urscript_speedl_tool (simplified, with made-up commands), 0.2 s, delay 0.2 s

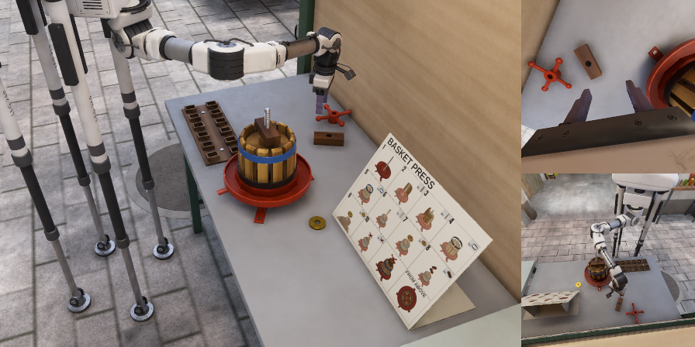R 191 873 1391, -1 100 0, -31 -1 -95, 62. Base. Camera 1798, -1 64 77, 100 1 0

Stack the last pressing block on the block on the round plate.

speedl(in_tool([0.044, -0.075, 0.201, -0.02, 0.00, -0.28]), a=5)
rq_move(111)
set_base([0.000, 0.000, 0.00])
